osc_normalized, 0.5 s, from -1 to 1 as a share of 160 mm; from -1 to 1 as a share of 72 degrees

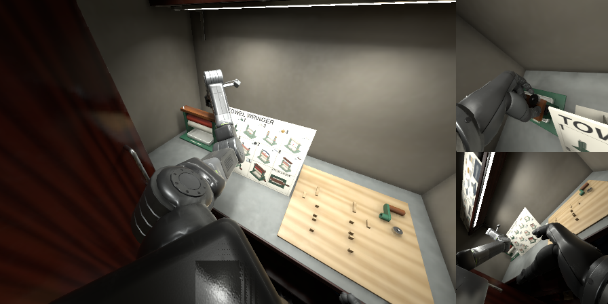R 197 -21 182, -28 96 6, 96 27 3, 96, tips 15 -12 123, 21 106 124, 4 106 125, -13 107 122, -28 104 102. L 317 773 211, 2 -1 -100, -29 -96 0, 20, tips 15 -23 124, 15 -71 125, 7 -44 74, -10 -40 66, -21 -39 60. Base. Head 63 41. Camera 27 77 591, 34 67 -66, 89 -45 0

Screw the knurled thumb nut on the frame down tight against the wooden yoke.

[0.002, 0.002, 0.000, 0.000, 0.000, 0.000, -1.00, 0.000, 0.000, 0.000, 0.000, 0.000, 0.000, 0.000, 0.000, 0.000, 0.000, 0.000, 0.000, 0.000, 0.000, 0.000, 0.002, 0.003, -0.002, -0.006, 0.001, 0.731, 0.59, 0.000, 0.000, 0.000, 0.000, 0.000, 0.000, 0.000, 0.000, 0.000, 0.000, 0.000, 0.000, 0.000, 0.000, 0.000, 0.000, 0.000, 0.000, 0.000, 0.000]
